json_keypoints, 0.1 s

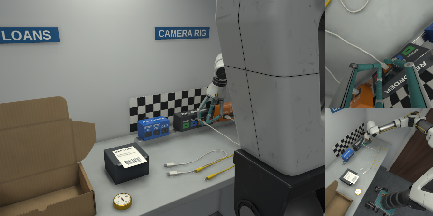R 642 -347 57, 26 1 -97, 90 35 25, 10, tips 0 2 196, 18 13 201, -8 6 201. Base. Camera -178 280 481, 85 -41 -33, -43 -90 1
{"arm": {"points": [610.3, -348.7, 172.5, 627.8, -352.2, 52.9, 655.2, -341.7, 60.4], "thumb": [0.0, 2.2, 195.8], "index": [18.5, 13.0, 200.7], "middle": [-7.6, 6.3, 200.5]}, "base": [0.0, 0.0, 0.000]}

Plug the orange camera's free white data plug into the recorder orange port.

{"arm": {"points": [611.7, -347.6, 173.6, 628.1, -351.5, 53.6, 658.7, -339.7, 62.2], "thumb": [0.0, 13.2, 190.9], "index": [9.9, -9.3, 194.6], "middle": [-0.3, -12.7, 193.6]}, "base": [-0.2, 0.0, 0.000]}
